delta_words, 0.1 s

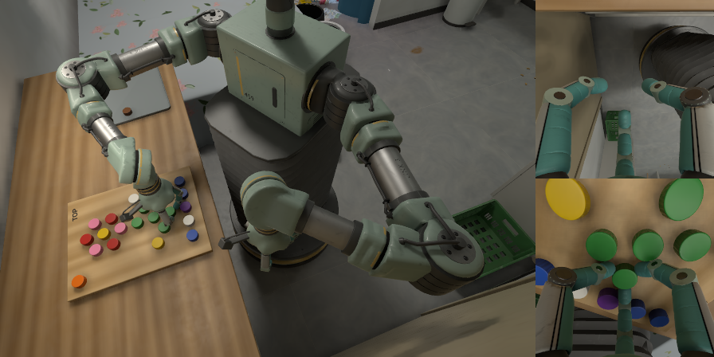R -315 763 367, 0 100 0, -34 0 94, 28, tips 0 -22 144, 18 12 145, -20 12 145. L -20 661 223, 0 100 0, -77 0 64, 48, tips 0 32 146, 28 -16 147, -27 -16 147. Base. Camera 1574, -3 85 53, 100 4 0

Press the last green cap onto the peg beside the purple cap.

R up 9 away 1 open 14t500491501i509505501m493505501 L right 0 close 1t500501500i500500499m499500499 B500500500
